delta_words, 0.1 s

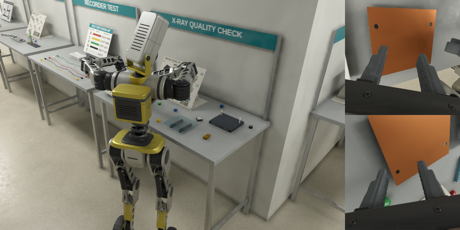R -200 898 1841, -22 86 46, -60 -49 63, 45. L -302 864 1951, 43 87 -22, 46 -42 -78, 45. Base. Camera 984, 0 49 87, 100 0 0

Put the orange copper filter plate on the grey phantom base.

R left 4 down 3 away 4 tipaway 1 L left 14 down 34 away 8 tipnear 6 ccw 10 B500500500
